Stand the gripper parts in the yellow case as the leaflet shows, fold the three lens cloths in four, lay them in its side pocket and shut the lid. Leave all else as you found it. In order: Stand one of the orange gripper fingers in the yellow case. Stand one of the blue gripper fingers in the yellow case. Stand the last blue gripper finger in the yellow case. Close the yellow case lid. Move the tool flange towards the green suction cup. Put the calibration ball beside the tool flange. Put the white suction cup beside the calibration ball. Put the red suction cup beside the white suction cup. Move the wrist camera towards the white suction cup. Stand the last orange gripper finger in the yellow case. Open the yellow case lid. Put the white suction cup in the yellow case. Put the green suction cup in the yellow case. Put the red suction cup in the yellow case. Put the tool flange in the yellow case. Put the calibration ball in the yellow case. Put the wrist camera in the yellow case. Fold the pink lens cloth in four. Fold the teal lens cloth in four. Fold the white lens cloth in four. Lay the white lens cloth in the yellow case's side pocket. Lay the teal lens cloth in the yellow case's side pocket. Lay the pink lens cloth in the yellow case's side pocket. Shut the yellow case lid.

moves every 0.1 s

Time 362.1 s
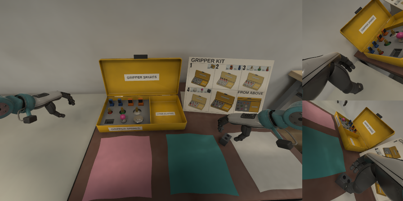C541 R582606317500600500432500574045t515517625i521577626m504577625e635538241 L404594341507596526474527407050t515486625i521421626m504420626e378521244 E486541

hold
R500501500
R500507500500501500500
R500513499500502501500
R501516499
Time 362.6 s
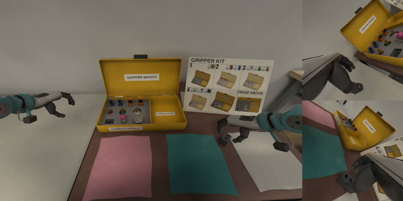C541 R582610317500600500434500575045t515517625i521577626m504577625e635538242 L404594341507596526474527407050t515486625i521421626m504420626e378521244 E486541

R501516500
R500511500
hold
hold
hold
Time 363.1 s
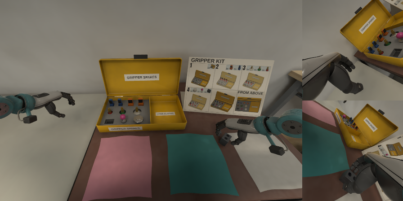C541 R583613317499600500434499575045t515517625i521577626m504577625e635539243 L404593341507596526474527407050t515486625i521421626m504420626e378521244 E486541

Rt500506500i500495500m501495500
hold
Rt500506500i500494500m500495500
Rt500505500i500494500m500495500
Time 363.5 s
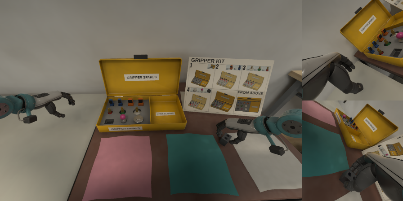C541 R583613317499600500434499575033t515523625i521571626m504571625e635539243 L404594341507596526474527407050t515486625i521421626m504420626e378521244 E486541

Rt500505500i500494500m500495500
Rt500504500i500494500m500495500
Rt500505500i500494500m500495500
Rt500500499i500499500m500495500
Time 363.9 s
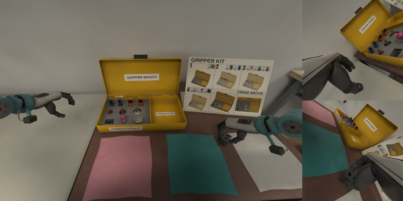C541 R583613317499600500434499575025t515526625i521565626m504566626e635539243 L404594341507596526474527407050t515486625i521421626m504420626e378521244 E486541

Rt500506498i500495498m500499499
Rt501519494i499488496m500496498
Rt503531489i499482493m500493496
Rt504533487i499480492m500491496
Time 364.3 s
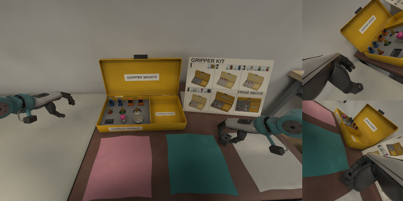C541 R583613317499600500434499575022t515528624i521564625m504565625e635539243 L404594341507596526474527407050t515486625i521421626m504420626e378521244 E486541

Rt504531488i499479492m500490496
hold
hold
hold
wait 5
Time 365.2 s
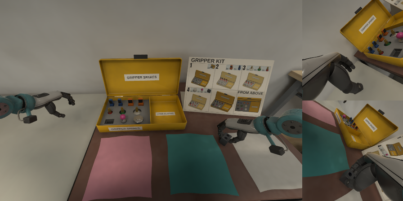C541 R583613317499600500434499575022t515528624i520564625m503565625e635539243 L404594341507596526474527407050t515486625i521421626m504420626e378521244 E486541

R500489500
R498478501e500502493
R491473506500501499500
R482473512500503500500
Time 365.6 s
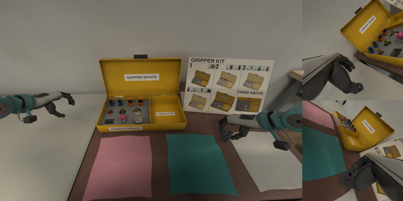C541 R581606318500600500434500575022t515528624i520564625m503565625e635539242 L404593341507596526474527407050t515486625i521421626m504420626e378521244 E486541

R474477518500504500500
R468482521500505500500
R466486522500505500500
R466487523500505500500
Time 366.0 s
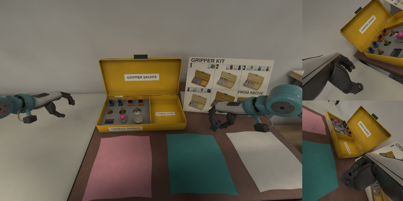C541 R568598326500600500439500579022t515528624i520564625m503565625e633540256 L404593341507596526474527407050t515486625i521421626m504420626e378521244 E486541

R466486523500505500500
R466486522500505500500
R464488519500505500500
R462491516500505500500
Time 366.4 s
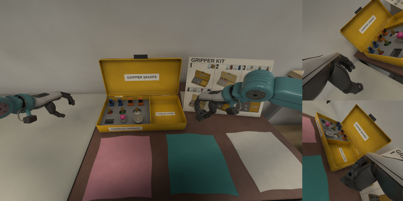C541 R554592335500600499445501584022t515528624i520564625m503565625e627541274 L404593341507596526474527407050t515486625i521421626m504420626e378521244 E486541

R460494510501506500500e478497538
R458497505501507500500t503531488
R457498503500507500500
R457499502500506500500
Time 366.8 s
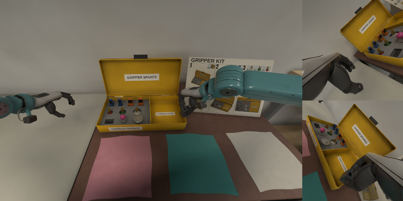C541 R536590338500600500454501589022t515528624i520564625m503565625e616540291 L404593341507596526474527407050t515486625i521421626m504420626e378521244 E486541

R458498502500506500500
R457498502500507500500
R457499502500507500500
R457499503501507500500e459497526
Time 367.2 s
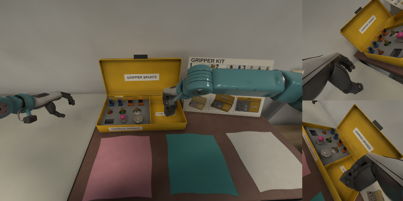C541 R518590339501600499463501593022t515528624i520564625m503565625e599541304 L404593341507596526474527407050t515486625i521421626m504420626e378521244 E486541

R458499503501506500500
R458498502500506500500
R457499502500507501500
R457499502500507501500
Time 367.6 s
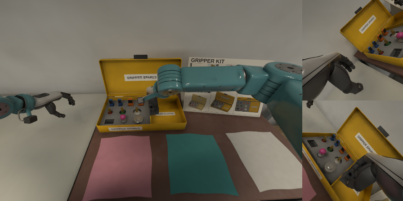C541 R499590340500600499472501596022t515528624i520564625m503565625e580540313 L404594341507596526474527407050t515486625i521421626m504420626e378521244 E486541

R457499502500506500500e452497510
R457498503501506500500
R458498503501507500500
R458498502500507500500
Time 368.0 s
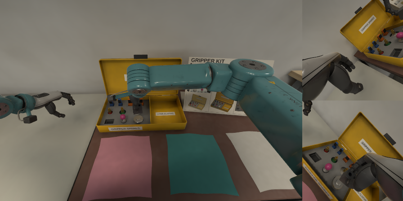C541 R481589341500600499482501598022t515528624i520564625m503565625e559540316 L404594341507596526474527407050t515486625i521421626m504420626e378521244 E486541

R457499501500506500500
R457500500501505500500e453499493
R457502500501504501500e454499490
R458502500501504501500e455500487
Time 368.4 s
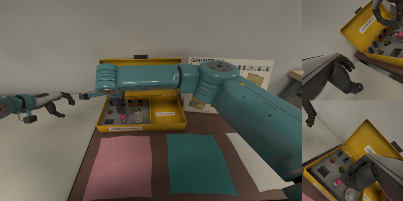C541 R463589342501600499490501599022t515528624i520564625m503565625e539540313 L404594341507596526474527407050t515486625i521421626m504420626e378521244 E486541

R459505499501504501500e454503484
R461509499501504500500
R474519499t502531488
R488527500501501501500
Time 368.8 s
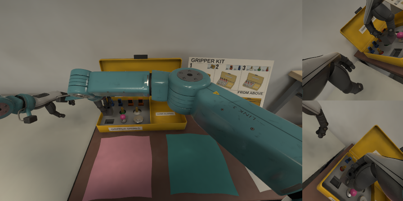C541 R447594341501600500495501600022t514528624i520564625m503565625e522543306 L404594341507596526474527407050t515486625i521421626m504420626e378521244 E486541

R497526501
R499519501
R500510500
R500503500
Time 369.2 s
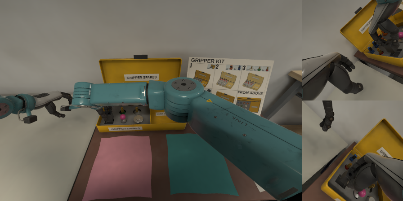C541 R446602341500600500496500600022t514528624i520564625m503565625e520547305 L404594341507596526474527407050t515486625i521421626m504420626e378521244 E486541

hold
hold
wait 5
R500504499
R499508498501500500500
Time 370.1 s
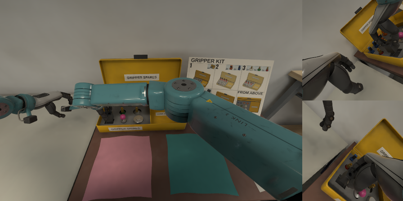C541 R446603341500600500496500600022t514528624i520564625m503565625e520548305 L404594341507596526474527407050t515486625i521421626m504420626e378521244 E486541

R499510498502500501500
R499508498e501511499
R500505499
R500502500
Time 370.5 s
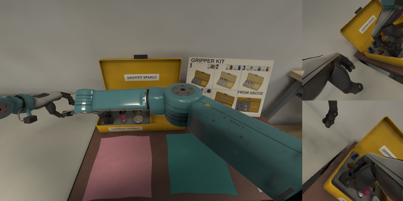C541 R446606340499600502496498600022t514528624i520564625m503565625e520551304 L404594341507596526474527407050t515486625i521421626m504420626e378521244 E486541

R500500501501500500500
hold
hold
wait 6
R499501500
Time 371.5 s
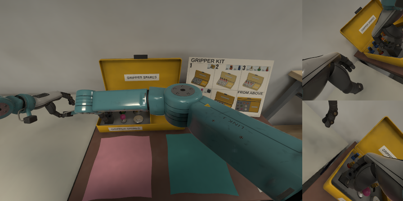C541 R446606341499600503496497600022t514528624i520564625m503565625e521552304 L404594341507596526474527407050t515486625i521421626m504420626e378521244 E486541

R499502500
R499504499
R500504500
R500504500t504530488
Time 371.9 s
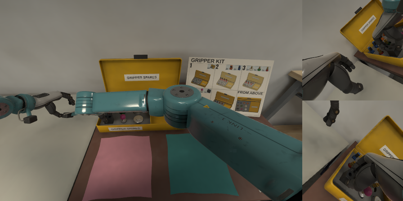C541 R446608341499600503496497600022t514528624i520564625m503565625e520552304 L404594341507596526474527407050t515486625i521421626m504420626e378521244 E486541

R500504500
R500504500
R500503500
R500503500
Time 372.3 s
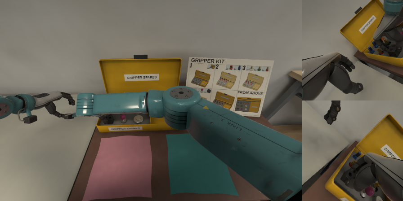C541 R446609341499600503496497600022t514528624i520564625m503565625e520553303 L404594341507596526474527407050t515486625i521421626m504420626e378521244 E486541

R500504500
R500504500
R500503500
R500502500
hold
